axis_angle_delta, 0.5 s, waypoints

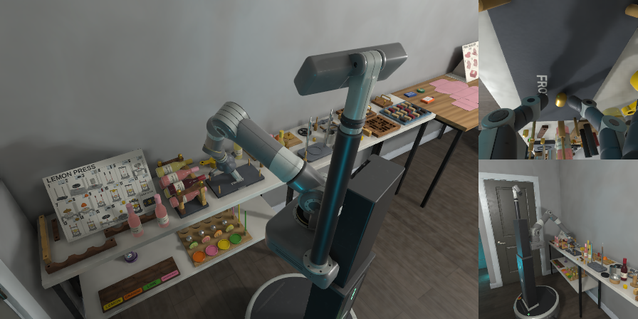R 599 -123 845, -2 -46 -89, 97 -21 9, 31, tips 0 -29 176, 30 125 157, 0 26 178, -30 122 159. Base. Camera -285 716 1906, 56 -55 -62, -71 -70 -1

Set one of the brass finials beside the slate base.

position: 0.1 0.2 -0.2; rotation: -0.96 0.29 -0.01 17.3; gripper: 3.1; thumb: 0.0 0.0 0.0; index: 0.0 0.0 0.0; middle: 0.0 0.0 0.0; ring: 0.0 0.3 -0.3
